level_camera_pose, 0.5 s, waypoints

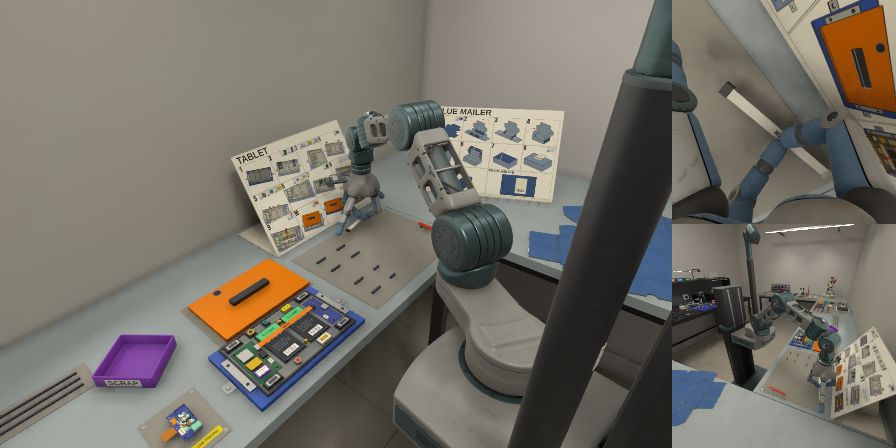R 52 633 1082, 0 100 0, 56 0 83, 160, tips 0 -127 135, 8 0 142, 0 130 132, -8 0 143. Base. Camera 1473, -2 52 86, 100 4 0
R513658521500600500556500583160t500500500i500500500m500500500r500500500 B500500500

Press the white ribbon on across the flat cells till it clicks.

R512655517500600500536500593160t500501500i498500499m500501500r502500499
